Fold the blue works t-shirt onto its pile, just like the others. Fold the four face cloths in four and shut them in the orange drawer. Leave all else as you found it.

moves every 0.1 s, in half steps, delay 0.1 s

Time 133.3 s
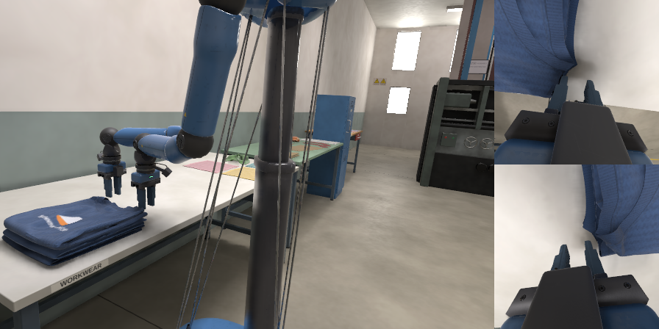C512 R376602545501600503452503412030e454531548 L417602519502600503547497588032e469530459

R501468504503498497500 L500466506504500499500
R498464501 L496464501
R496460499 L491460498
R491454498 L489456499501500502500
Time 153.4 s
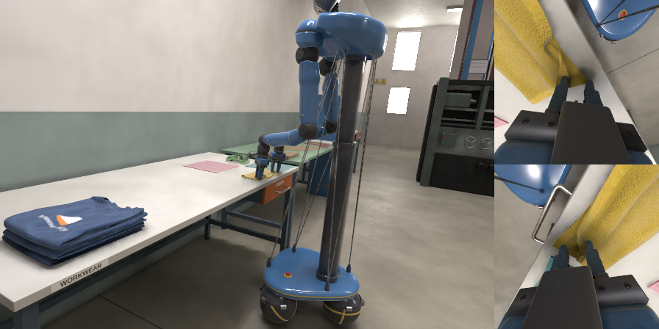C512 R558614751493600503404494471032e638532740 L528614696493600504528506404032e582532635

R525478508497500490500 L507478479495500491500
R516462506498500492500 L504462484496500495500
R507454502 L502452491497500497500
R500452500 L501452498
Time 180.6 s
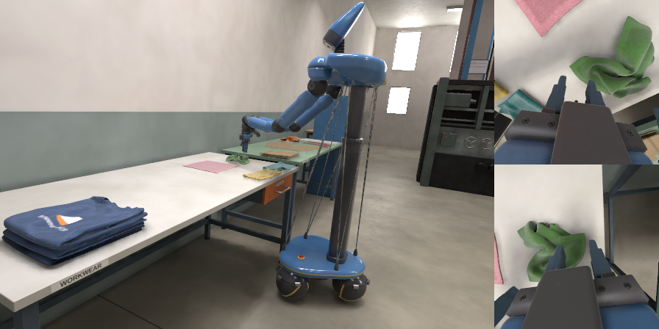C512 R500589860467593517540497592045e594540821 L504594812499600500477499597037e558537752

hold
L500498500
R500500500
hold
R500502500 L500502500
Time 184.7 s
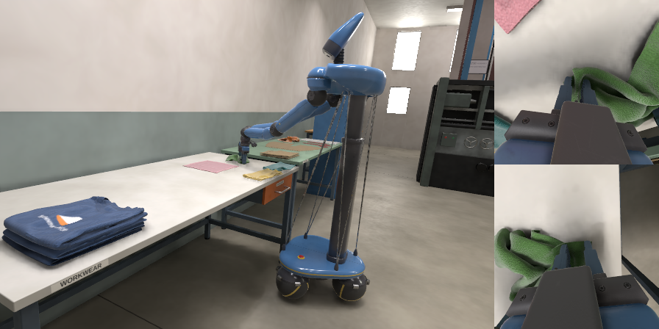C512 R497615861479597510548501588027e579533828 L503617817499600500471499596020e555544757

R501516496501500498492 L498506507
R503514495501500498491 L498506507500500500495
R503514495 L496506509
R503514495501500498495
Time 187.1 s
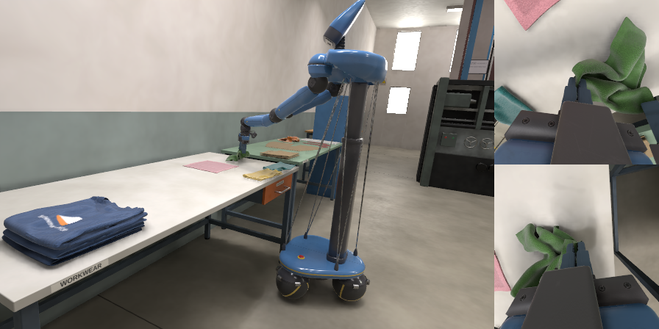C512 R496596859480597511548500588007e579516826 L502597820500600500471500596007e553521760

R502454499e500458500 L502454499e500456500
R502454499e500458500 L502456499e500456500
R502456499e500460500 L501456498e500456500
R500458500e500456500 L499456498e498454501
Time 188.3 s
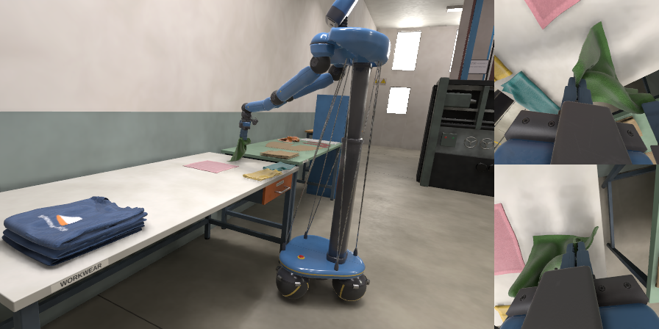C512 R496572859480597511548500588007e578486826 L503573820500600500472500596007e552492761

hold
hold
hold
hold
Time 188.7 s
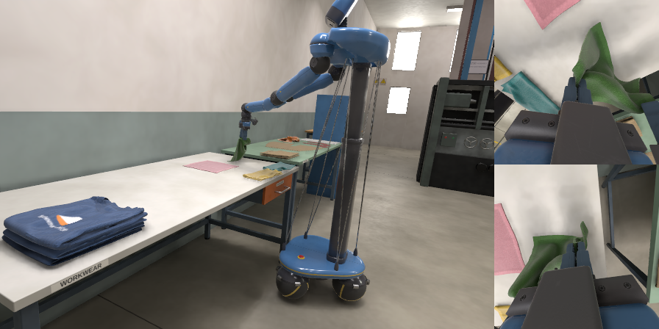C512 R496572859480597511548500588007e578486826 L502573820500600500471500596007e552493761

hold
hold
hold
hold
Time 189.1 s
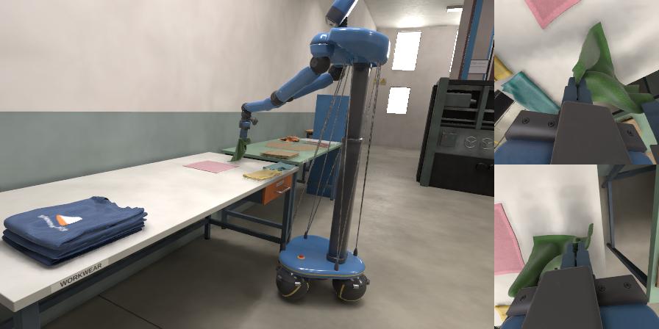C512 R496572859480597511548500588007e578486826 L502573820500600500472500596007e552493761

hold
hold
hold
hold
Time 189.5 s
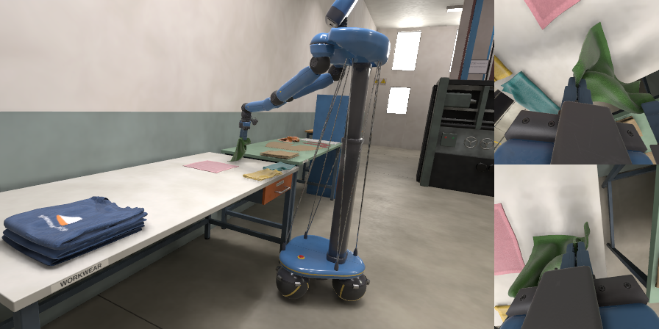C512 R496572859480597511548500588007e578486826 L502573820500600500472500596007e552493761

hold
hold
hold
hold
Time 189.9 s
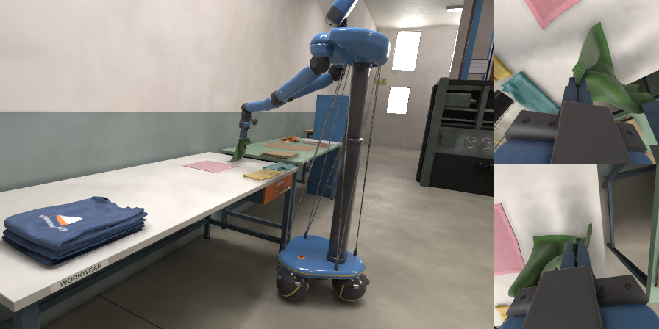C512 R496572859480597511548500588007e578486826 L502573820500600500471500596007e552493761

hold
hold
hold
R502490499500502500500 L500490500
R503478497498506501500 L499478498501500502500
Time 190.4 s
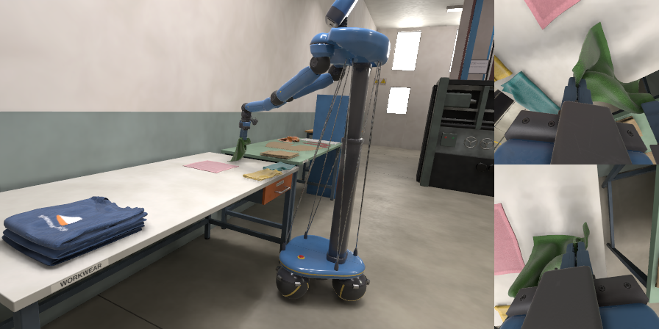C512 R496572859480597511548500588007e578486826 L502573820500600500472500596007e552493761

R511462493497512503500 L500460494501502504500
R518448489497516505500 L501446489501502504500
R525444485497518503500 L503440487504502505500
R527444484497520503500 L502442485504504507500
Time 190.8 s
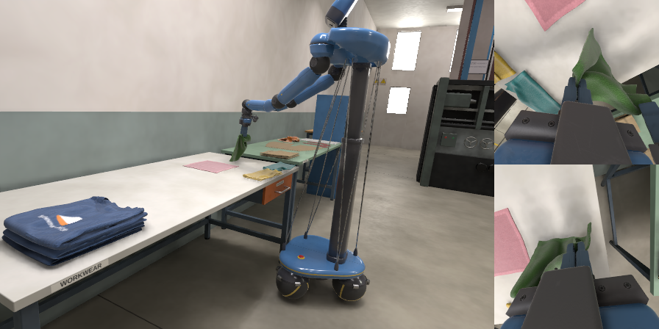C512 R498564858479597511555502584006e585498823 L502565819498600501472499596007e555499758

R526448482497522505500 L502448483502504508500
R528454482497522505500 L501454481502504506500
R532462479497522505500 L502460479502504508500
R533466476495522504500 L504466476504504507500
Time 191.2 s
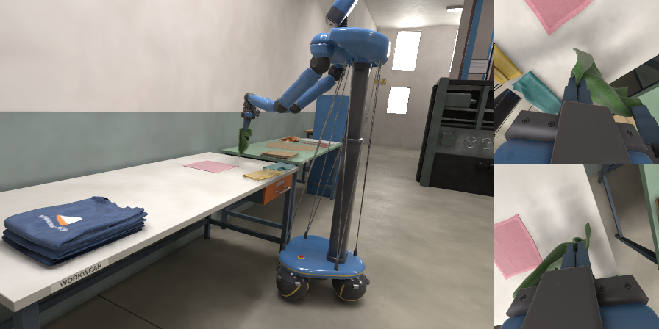C512 R504553854477597512567506574006e592507820 L503553815493600504475494597007e559505753

R536470473495522505500 L507470473505506509500
R541470468495522505500 L510470468503506512500
R545474461495522505500 L512472461503504512500
R546474456498522507490 L515474456505504511500
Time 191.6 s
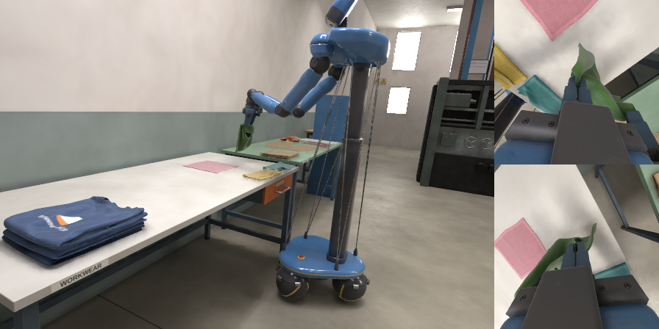C512 R512546848475596513578512561006e599514816 L504546809486599508480490597007e563512748

R549478451498522507500 L518478452505506511500
R552482448496522507500 L521482449506506513500
R554486446496522507500 L521486449504506514500
R552490448495520505500 L522490451504506514500
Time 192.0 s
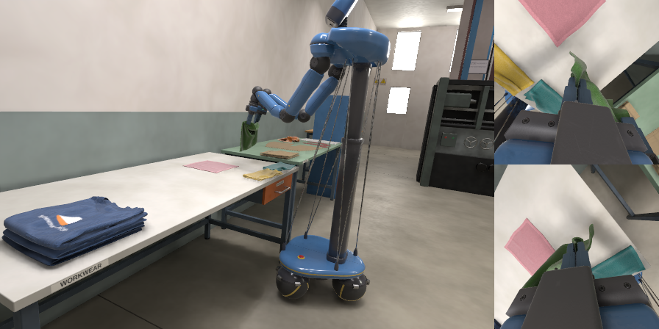C512 R523541838472595515586518547006e608522810 L507541799477596513485483597007e569520739

R541494460495516505500 L518494460503504510500
R526498474497510503500 L512498474502502506500
R511500489498506501500 L503500489
hold
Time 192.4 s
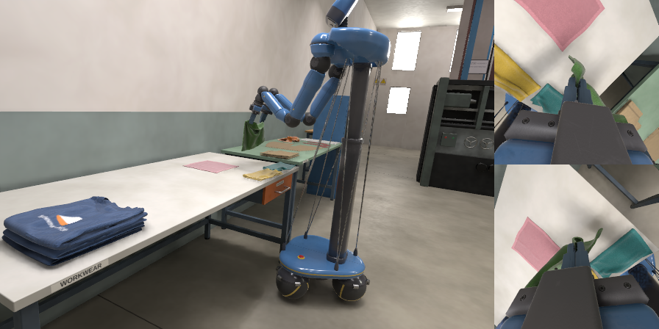C512 R532539829470594516590523537005e616526805 L511539790470594516489480597007e575526731

hold
R498500501
L502498499
hold
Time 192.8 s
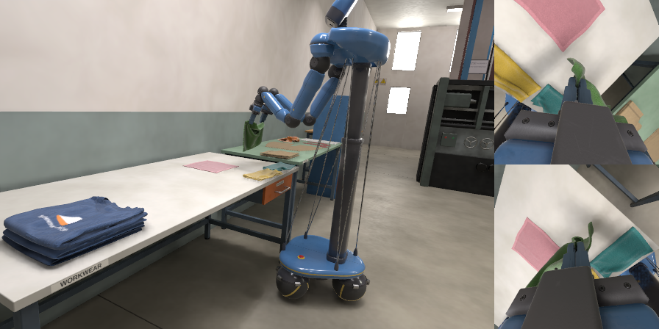C512 R532540829470594516591523536005e616526805 L511540790470594516489480597007e576526731

hold
hold
hold
hold
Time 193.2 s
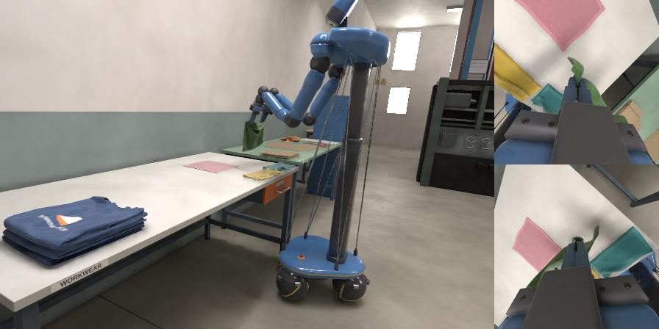C512 R532540828470594516591523536005e616526805 L511539790470594516489480597007e576526731

hold
hold
hold
hold
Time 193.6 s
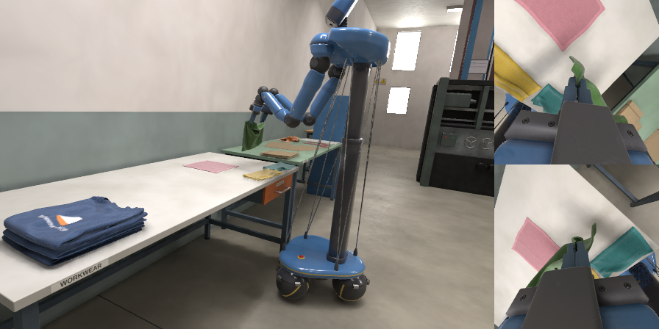C512 R532540828470594516591523536005e616526805 L511540790470594516489480597007e576526731

hold
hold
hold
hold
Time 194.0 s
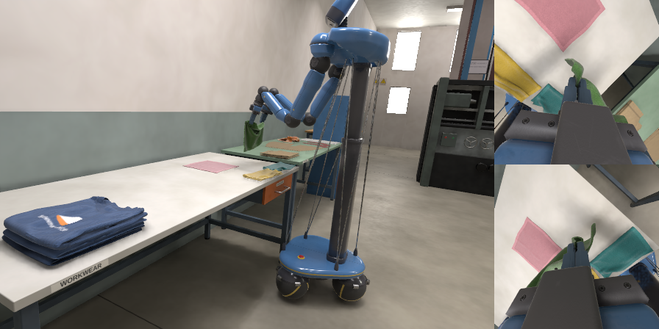C512 R532540828470594516591523536005e616526805 L511540790470594516489480597007e576526731

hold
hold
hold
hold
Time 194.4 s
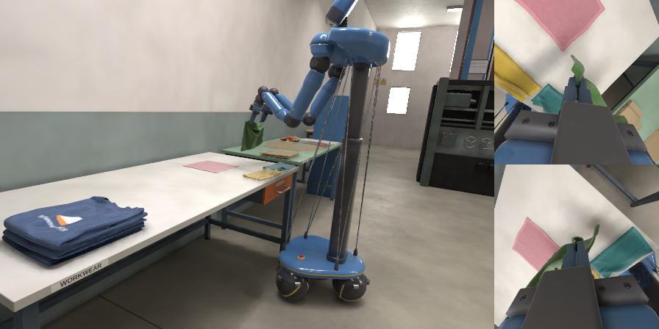C512 R532540828470594516591523536005e616526805 L511540790470594516489480597007e576526731

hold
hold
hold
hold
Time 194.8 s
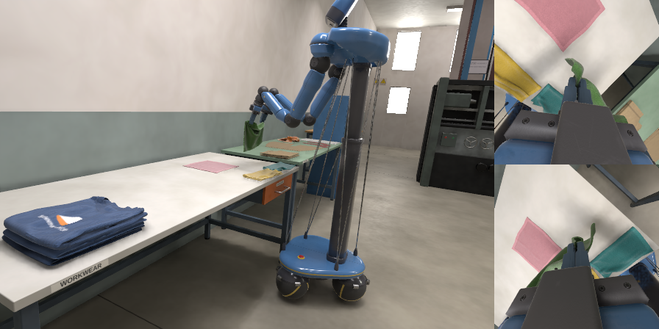C512 R532540828470594516591523536005e616526805 L511540790470594516489480597007e576526731

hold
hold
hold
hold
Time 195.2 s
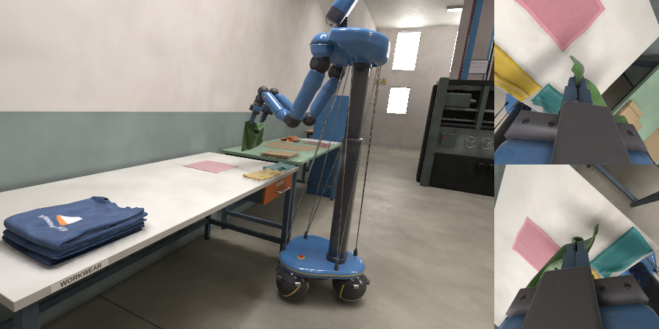C512 R532540828470594516591523536005e616526805 L511540790470594516489480597007e576526731

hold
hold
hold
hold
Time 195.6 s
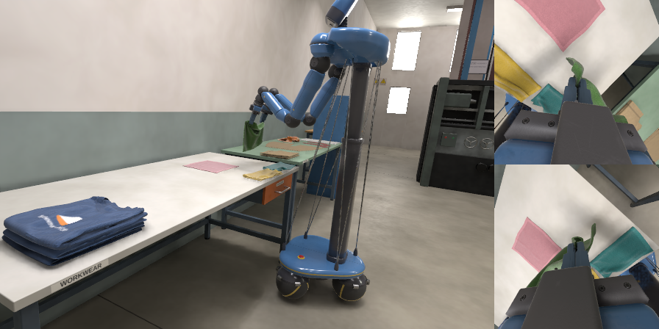C512 R532540828470594516591523536005e616526805 L511540790470594516489480597007e576526731

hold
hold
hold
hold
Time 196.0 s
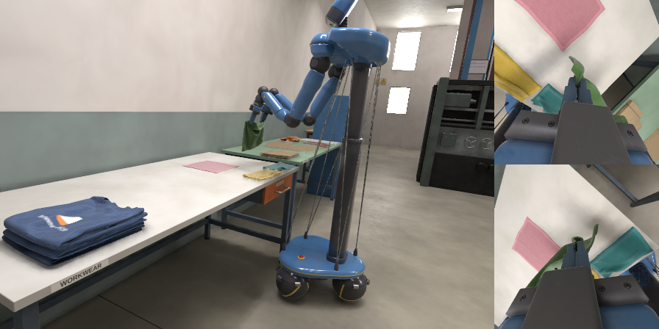C512 R532540828470594516591523536005e616526805 L511540790470594516489480597007e576526731

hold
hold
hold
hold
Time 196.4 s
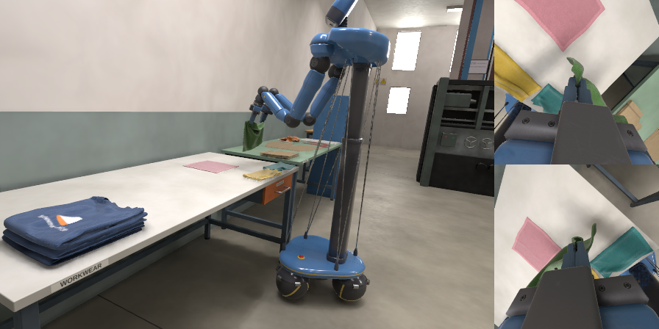C512 R532540828470594516591523536005e616526805 L511540790470594516489480597007e576526731

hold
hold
B499503500
B499508500
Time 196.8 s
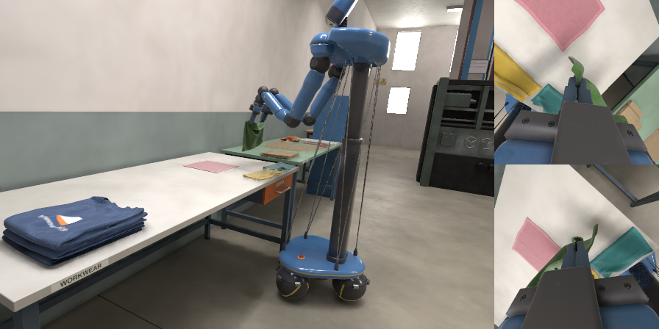C512 R532540828470594516591523536005e616526805 L511540790470594516489480597007e576526731

B498513500
B497518500
B495523500
B495528500
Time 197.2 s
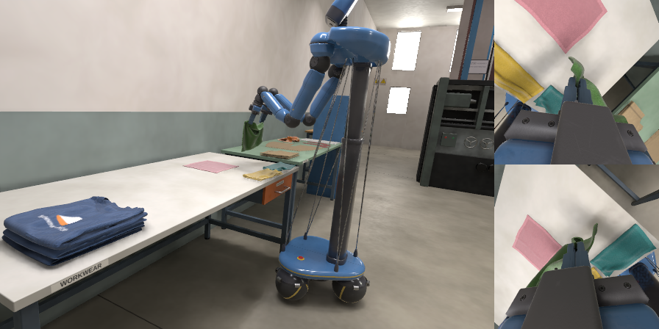C512 R530540824470594516591523536005e615526800 L510540785470594516489481598007e574526726

R501498496 B494532500
B494536500
B493540500
B492544500
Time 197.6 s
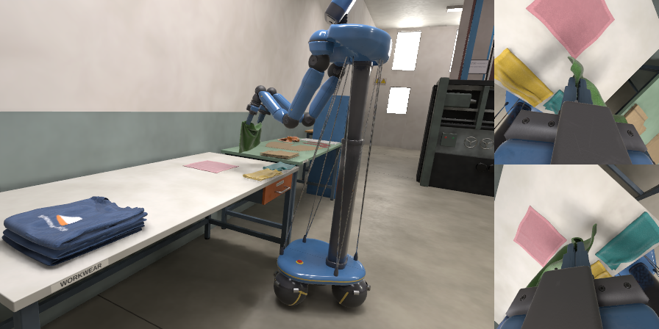C512 R526540810470594516591523536005e610526787 L505539772470594516489480597007e570526712

B491547500
B491549500
B491552500
B491554500
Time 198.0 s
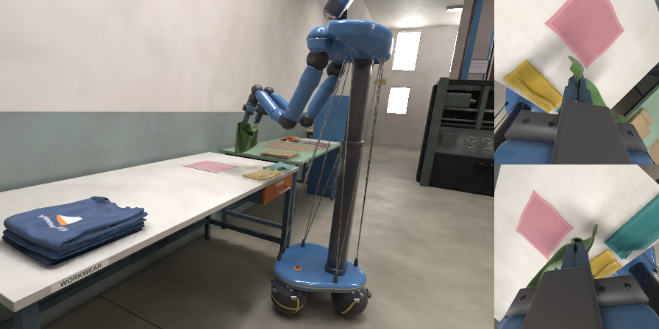C512 R520540790470594516591523536005e604526767 L499540752470594516489480597007e563526693

B490555500
B490556500
B490557500
B490557501
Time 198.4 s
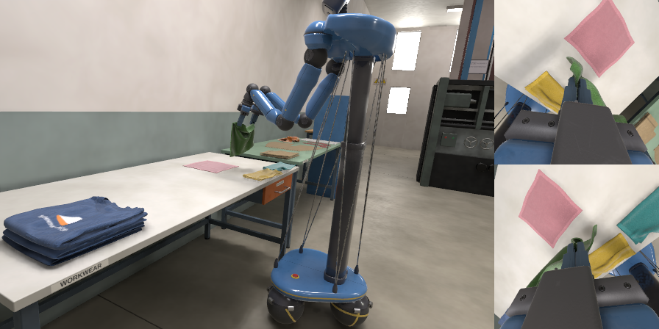C512 R512540767470594516591523536005e596526744 L491540728470594516489480597007e556526669

B489557501
B490557500
B490556500
B490553500
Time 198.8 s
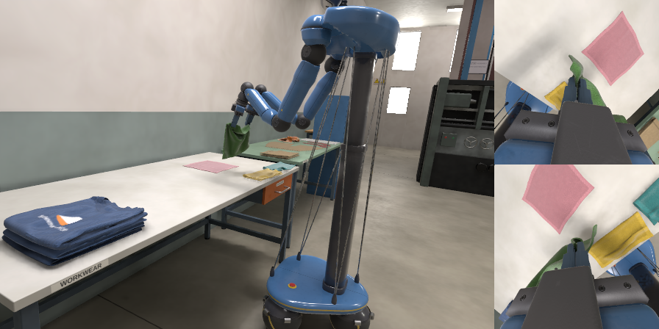C512 R504540742470594516591523536005e588526719 L483540704470594516489480597007e548526645

B491551500
B492549500
B492546500
B492542500
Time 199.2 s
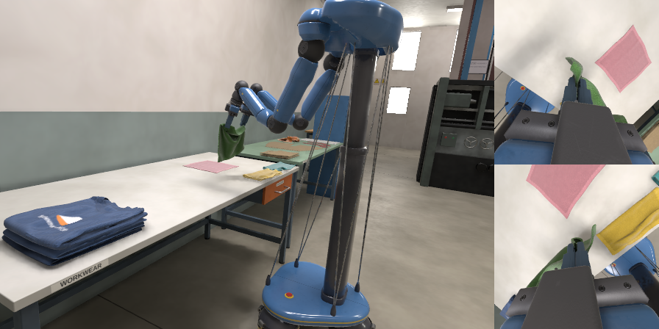C512 R497540720470594516591523536005e581526697 L476539681470594516489480597007e540526623

B493539500
B494536500
B494531500
B495526500
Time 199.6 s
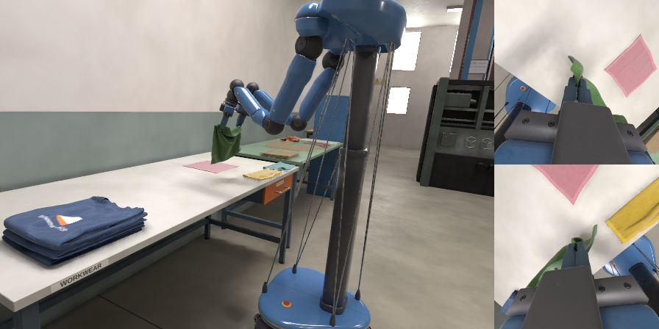C512 R491540703470594516591523536005e575526680 L470539664470594516489480597007e535526606

B496522500
B497517500
B498512500
B499507500
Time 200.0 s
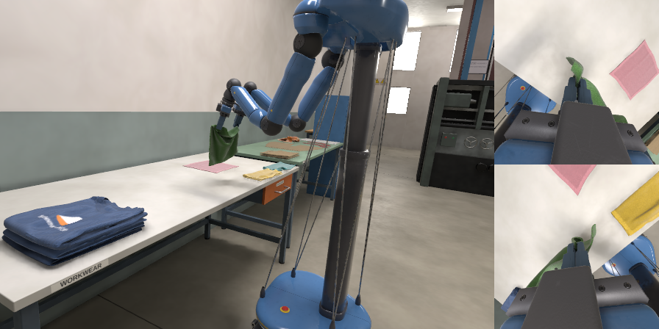C512 R488540693470594516591523536005e573526671 L467540655470594516489480597007e532526596

hold
hold
hold
hold
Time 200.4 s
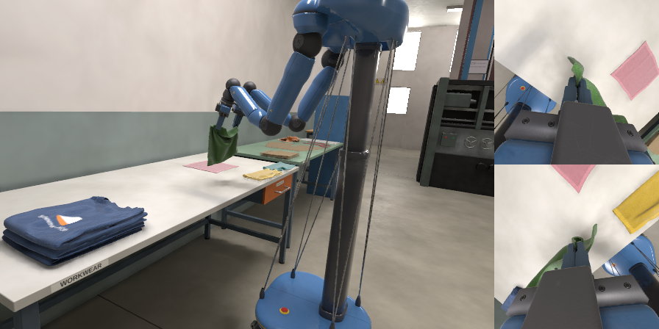C512 R487540692470594516591523536005e572526669 L467540653470594516489480597007e531526594

hold
hold
hold
hold
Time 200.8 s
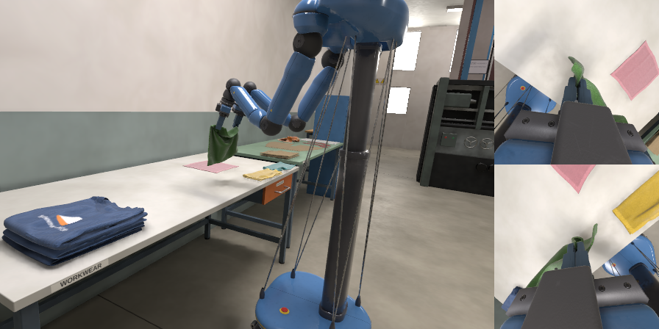C512 R488540692470594516591523536005e572526669 L467540653470594516489480597007e531526594

hold
hold
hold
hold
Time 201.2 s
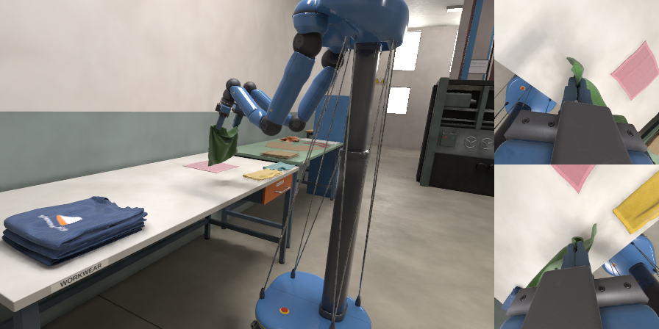C512 R488540692470594516591523536005e572526669 L467540653470594516489480597007e531526594

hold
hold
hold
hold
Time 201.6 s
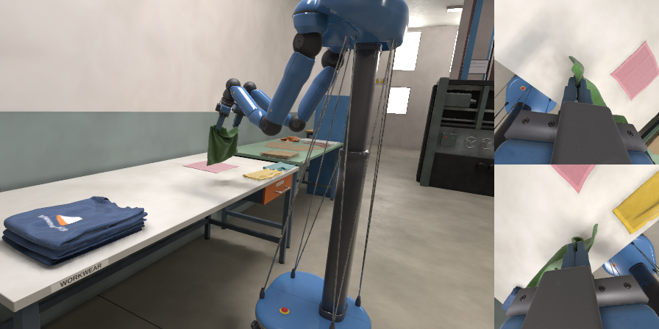C512 R488540692470594516591523536005e572526669 L467540653470594516489480597007e531526594

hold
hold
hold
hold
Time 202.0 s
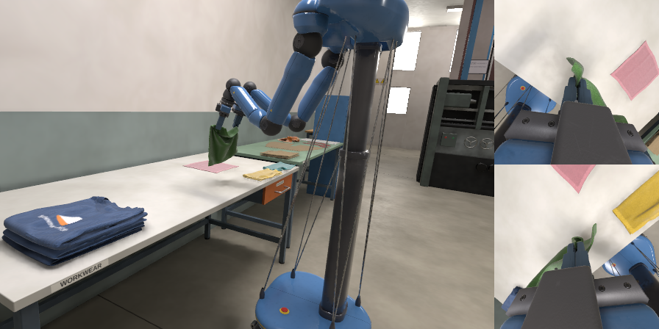C512 R488540692470594516591523536005e572526669 L467540653470594516489480597007e531526594

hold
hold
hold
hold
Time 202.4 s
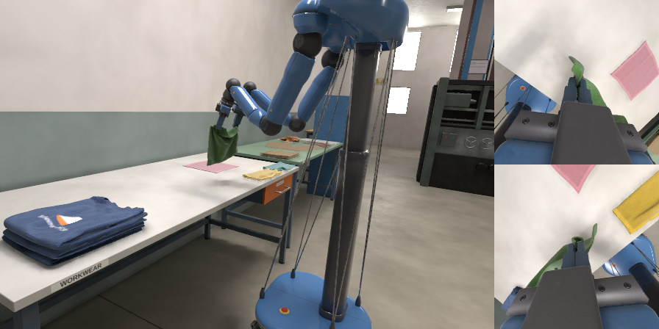C512 R488540692470594516591523536005e572526669 L467540653470594516489480597007e531526594

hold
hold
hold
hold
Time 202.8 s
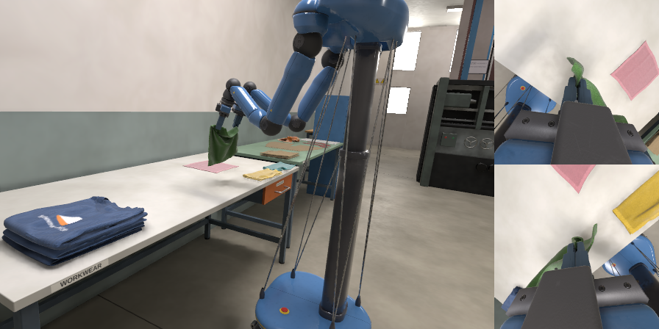C512 R488540692470594516591523536005e572526669 L467540653470594516489480597007e531526594

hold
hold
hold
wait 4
R505500496 L503500497500502500500
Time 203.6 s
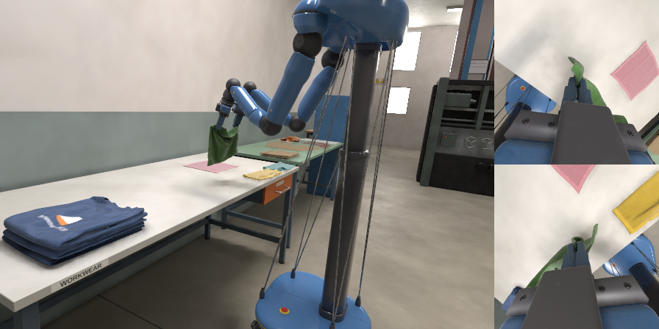C512 R488540692470594516591523536005e572526669 L467540653470594516489480597007e531526594

R510502491501502502500 L506502492
R518504483499504502500 L513504486499504502500
R524506475498506501500 L519506480499506502500
R533508468498508501500 L526508472498506501500
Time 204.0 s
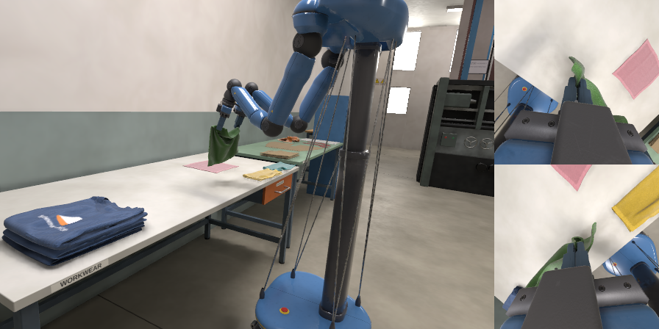C512 R490540689469594516591524534005e574527668 L469540651470594516492481598007e533527593

R541512462496510501500 L528510467498508501500
R547514454496510501500 L534514464496510501500
R552518448496510501500 L536518459496512501500
R554520448496512501500 L538522458497512503500
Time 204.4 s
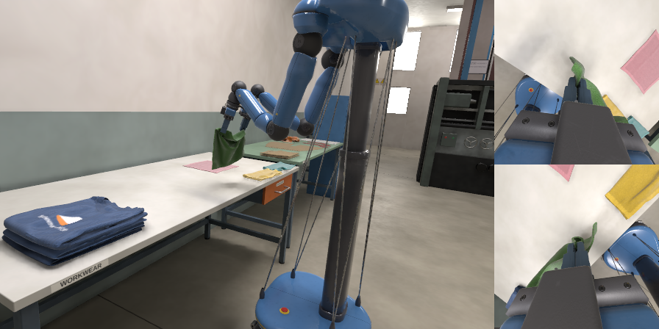C512 R499543680470594516593525527005e583530664 L475543644470594516498483599007e539530587

R553522450496512501500 L537524461497510503500
R547524454496512501500 L534524466496510501500
R545526459496512501500 L531524469496510501500
R538526465497510503500 L526526474496510501500
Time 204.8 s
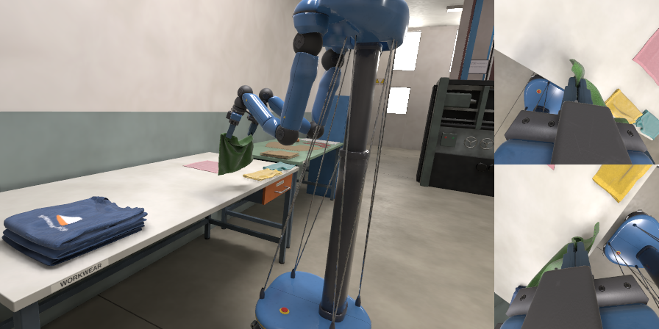C512 R510548669470594517595527518005e595533661 L483548635470594516507485599007e547533577

R531528471497508503500 L521528480496510501500
R525528477496508501500 L514528484496508501500
R520528482496508501500 L511528489496508501500
R513530488496508501500 L505530495498506501500
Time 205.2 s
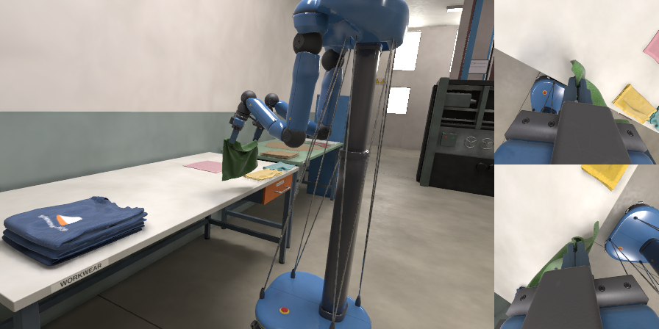C512 R517554663470594516595529512005e605534661 L487554631470594516514488598007e554534570

R507530494498506501500 L500530500498506501500
R502532499498504499500 L495532505498506501500
R499534502496506499500 L492534510498506499500
R496536507495506497500 L489536513497504497500
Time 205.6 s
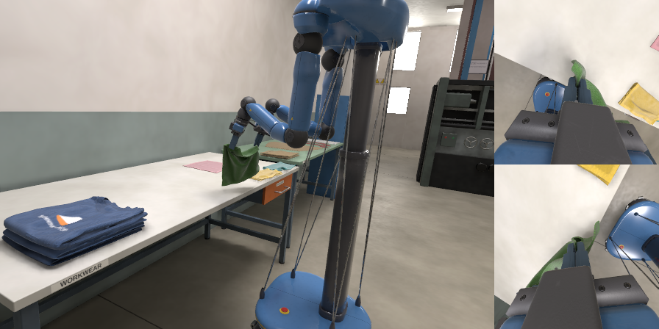C512 R518562662471594516596529507005e610534662 L487562631471594516518490598007e556534568

R492538510496504495500 L488536516497504497500
R489540513496504495500 L486538518497504497500
R490540515495506495500 L485540521496504495500
R488538518 L483540521496504495500
